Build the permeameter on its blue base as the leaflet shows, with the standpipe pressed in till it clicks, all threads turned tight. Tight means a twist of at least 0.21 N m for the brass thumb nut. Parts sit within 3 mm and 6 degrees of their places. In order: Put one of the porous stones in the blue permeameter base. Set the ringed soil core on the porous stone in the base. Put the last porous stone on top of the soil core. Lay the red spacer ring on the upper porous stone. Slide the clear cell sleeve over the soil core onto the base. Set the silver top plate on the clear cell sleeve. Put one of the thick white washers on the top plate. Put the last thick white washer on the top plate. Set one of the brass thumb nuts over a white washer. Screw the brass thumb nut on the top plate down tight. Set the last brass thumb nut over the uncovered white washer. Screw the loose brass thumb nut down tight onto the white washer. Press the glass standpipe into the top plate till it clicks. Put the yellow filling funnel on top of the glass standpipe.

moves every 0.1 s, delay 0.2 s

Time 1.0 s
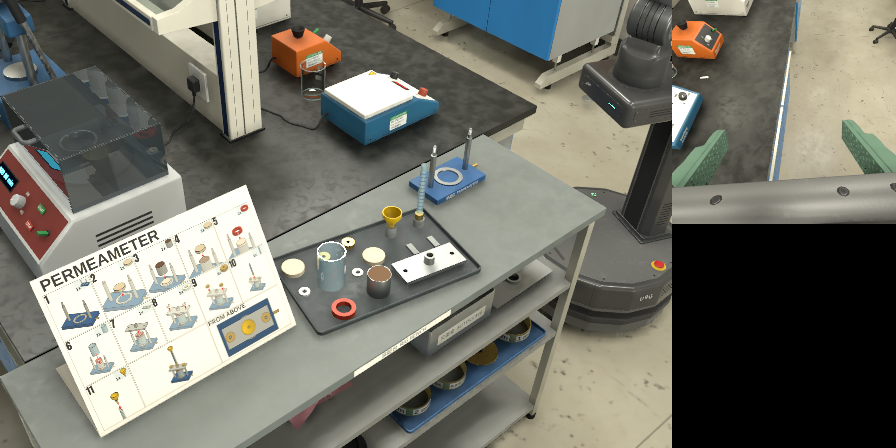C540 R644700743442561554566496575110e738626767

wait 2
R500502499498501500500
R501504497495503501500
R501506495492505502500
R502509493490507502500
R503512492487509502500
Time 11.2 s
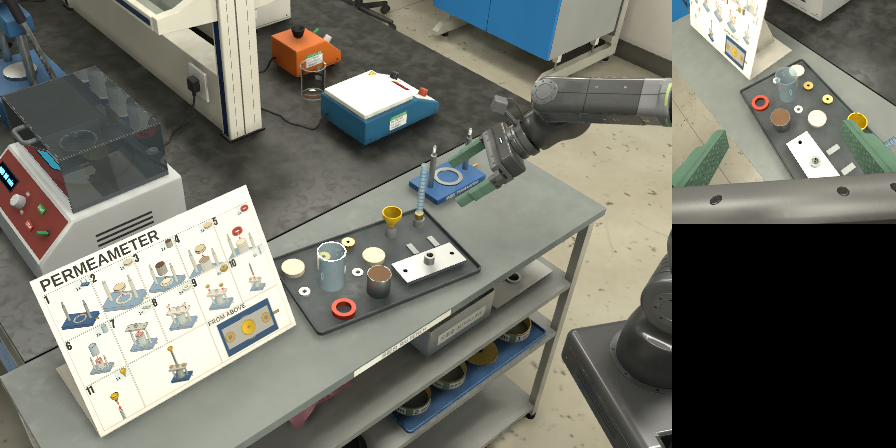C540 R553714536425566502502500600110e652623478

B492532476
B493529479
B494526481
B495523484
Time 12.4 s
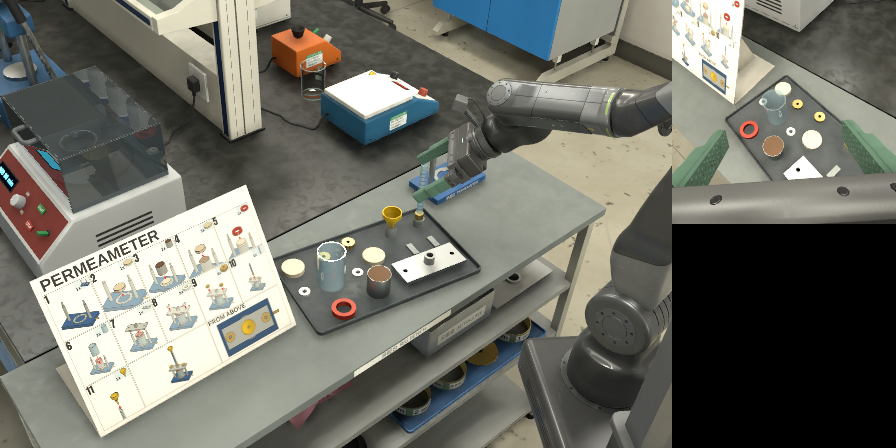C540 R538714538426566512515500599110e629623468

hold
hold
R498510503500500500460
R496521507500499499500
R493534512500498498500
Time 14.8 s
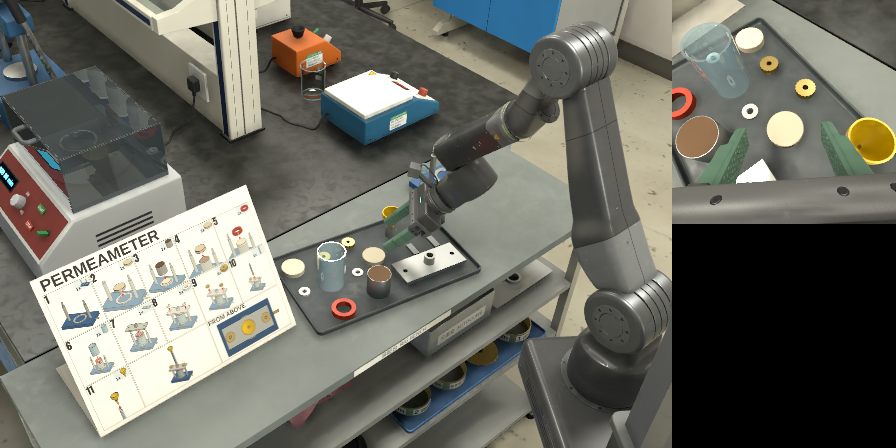C540 R527765556431572505507500600070e591639516

hold
R495509500
R490519500
R486526500
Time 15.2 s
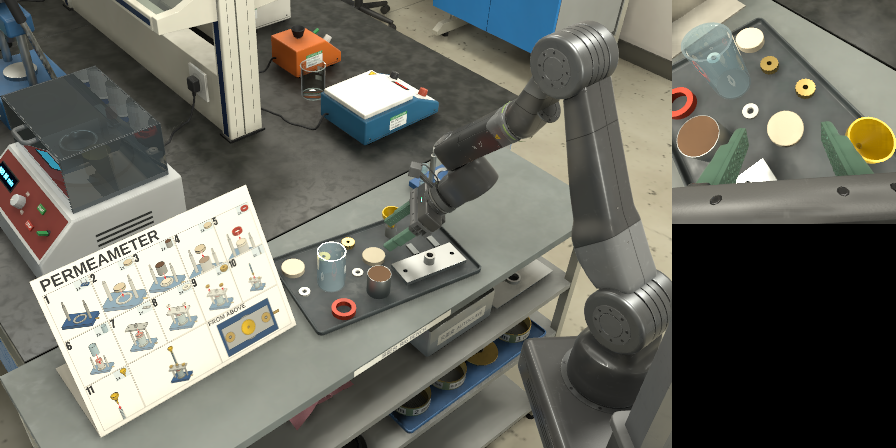C540 R527766556431572505507500600070e590640517

R485526500
R488522500
R492516500
R496507500
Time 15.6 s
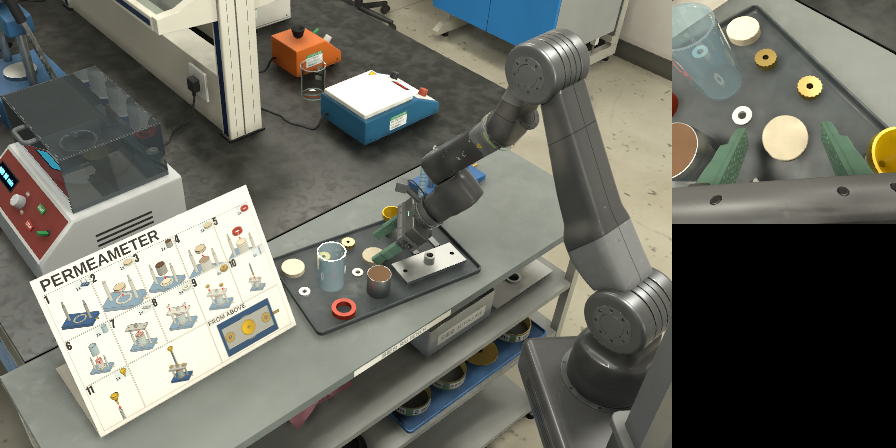C540 R520777556431572505507500600070e582647524

hold
hold
hold
R501499499500500500460
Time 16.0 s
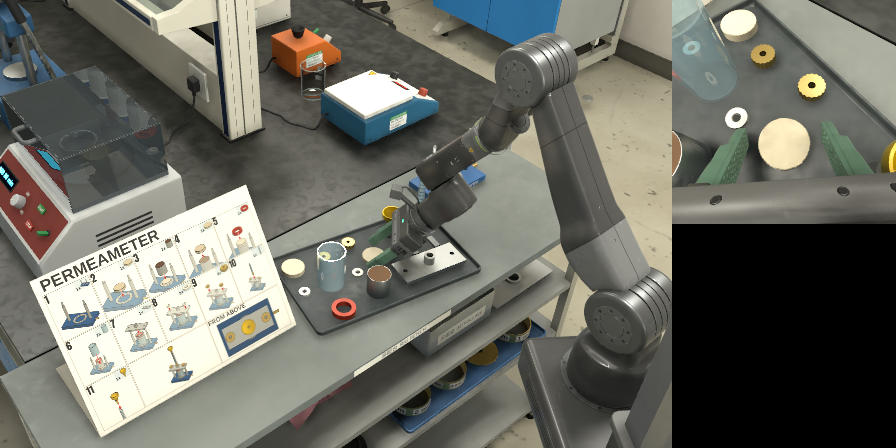C540 R519779556431572505507500600070e580649525

R501499499500500500460
R501499499500500500460
R501499499500500500460
R501499499500500500460
R501499499501500500490
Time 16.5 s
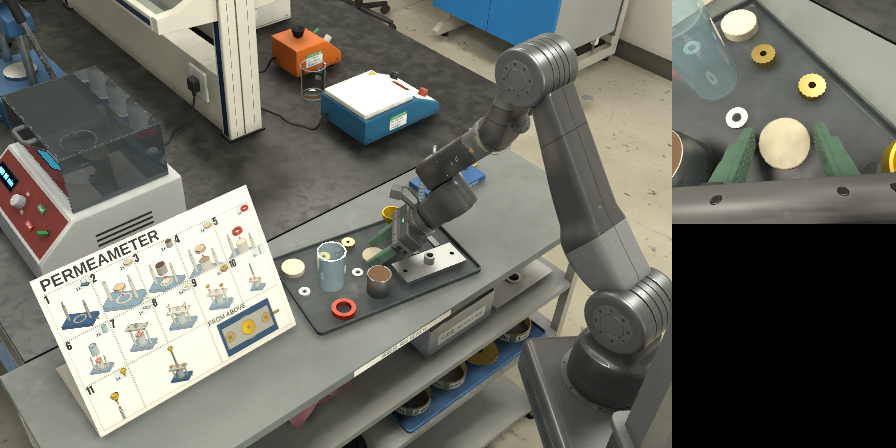C540 R519779556431572505507500600048e580649525

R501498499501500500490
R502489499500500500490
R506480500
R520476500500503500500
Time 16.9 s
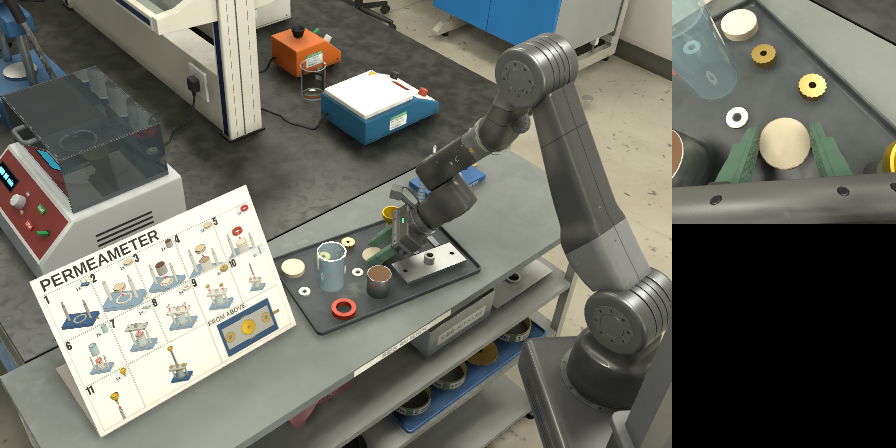C540 R519779556431572505507500600048e581648524

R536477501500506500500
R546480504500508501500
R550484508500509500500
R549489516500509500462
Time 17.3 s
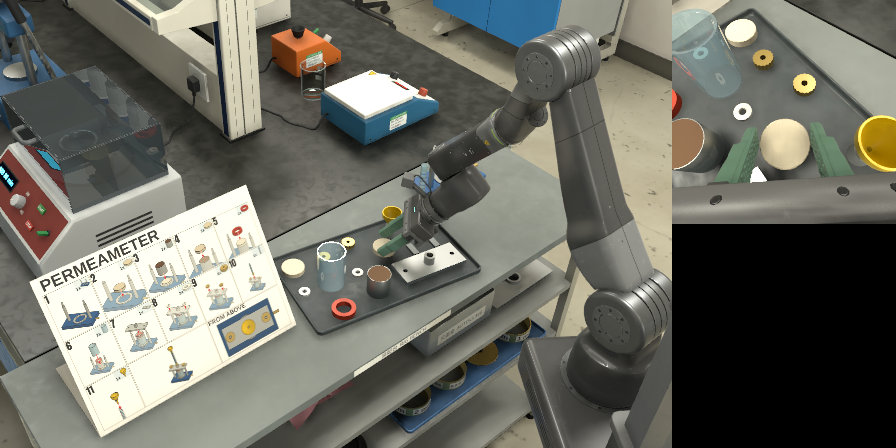C540 R530769557431572509513500599043e592640518

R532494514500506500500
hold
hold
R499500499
